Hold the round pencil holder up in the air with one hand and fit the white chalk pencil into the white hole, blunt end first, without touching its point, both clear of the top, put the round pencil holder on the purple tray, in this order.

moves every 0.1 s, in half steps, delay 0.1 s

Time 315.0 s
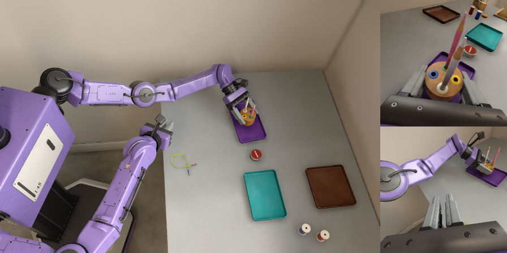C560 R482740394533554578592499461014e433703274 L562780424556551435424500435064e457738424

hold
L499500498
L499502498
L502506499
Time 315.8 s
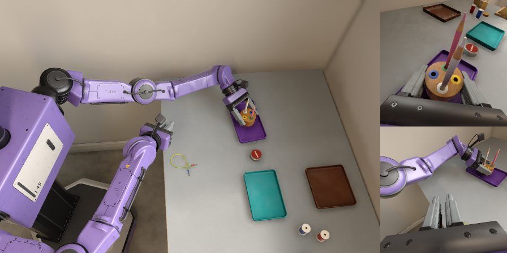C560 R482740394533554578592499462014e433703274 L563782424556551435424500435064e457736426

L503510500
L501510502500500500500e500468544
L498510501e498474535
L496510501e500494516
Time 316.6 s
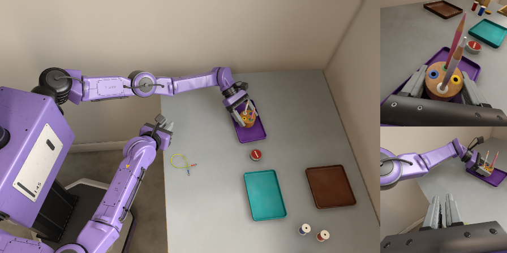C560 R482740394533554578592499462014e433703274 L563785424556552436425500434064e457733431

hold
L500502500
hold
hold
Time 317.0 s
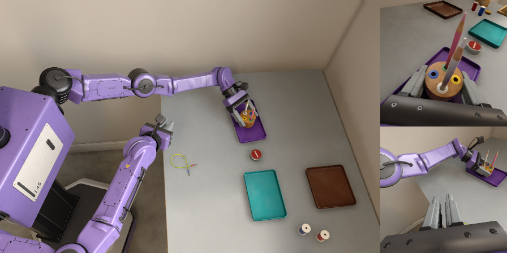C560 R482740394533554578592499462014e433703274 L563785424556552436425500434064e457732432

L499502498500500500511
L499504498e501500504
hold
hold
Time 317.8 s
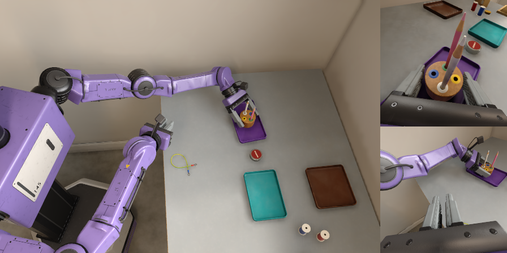C560 R482740394533554578592499462014e433703274 L563785425556552435424500435075e457733432

L462460542e487552462
L454444548e487542472
L452432552e489530486
L454426551
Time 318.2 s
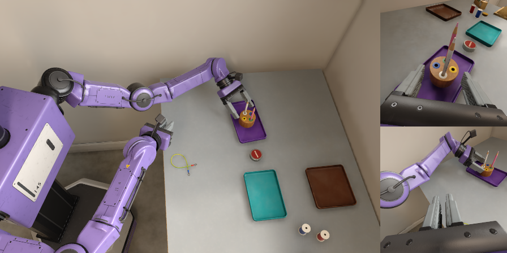C560 R482740394533554578592499462014e433703274 L556777432556552436425500434075e454743424

L457426546
L467436535
L476452525
L487472516
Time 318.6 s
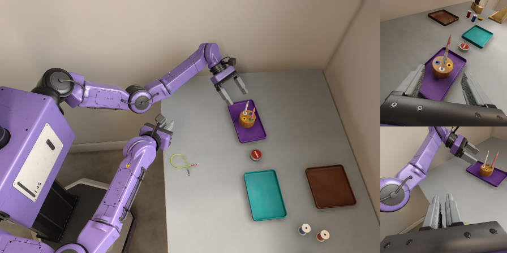C560 R482740394533554578592499462014e433703274 L549766440556552436425500434075e452747424

L495486507
L498496501
hold
hold
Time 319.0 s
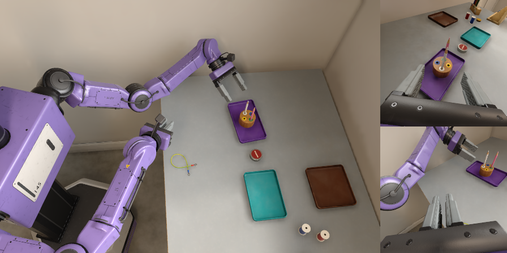C560 R482740394533554578592499462014e433703274 L548763441556552436425500434075e452747426

hold
hold
hold
hold
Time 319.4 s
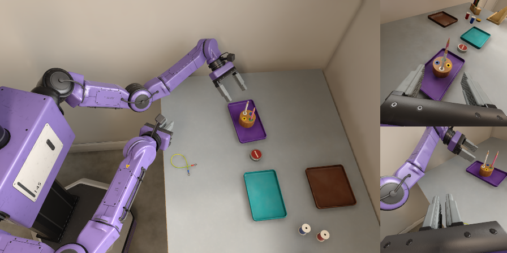C560 R482740394533554578592499462014e433703274 L548763441556552436425500434075e452747426

hold
hold
hold
hold
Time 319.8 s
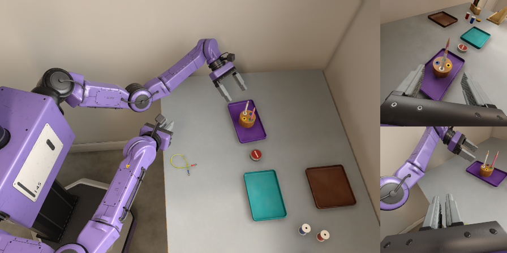C560 R482740394533554578592499462014e433703274 L548763441556552436425500434075e452747426

done
